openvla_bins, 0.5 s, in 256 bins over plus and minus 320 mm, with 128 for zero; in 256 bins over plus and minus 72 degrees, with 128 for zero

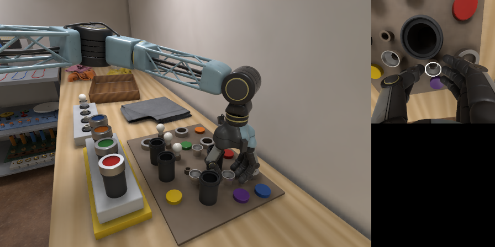R 133 150 640, -2 88 47, 98 -9 20, 40, tips 0 -33 176, 30 31 178, 0 31 178, -30 31 178. Camera 1279, 2 -89 -46

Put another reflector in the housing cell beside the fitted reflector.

128 129 128 128 128 128 39 128 131 127 128 126 128 128 126 128 128 126 128
